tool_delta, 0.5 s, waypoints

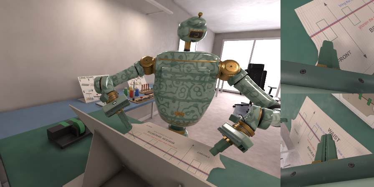R -38 274 519, 57 73 -37, -82 51 -25, 0. L 303 339 458, -71 70 -6, -8 0 100, 0. Base. Camera 404, 1 25 97, 100 -5 0

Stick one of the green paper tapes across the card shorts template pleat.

R532357630520472458500 L500500500500500500501 B500500500
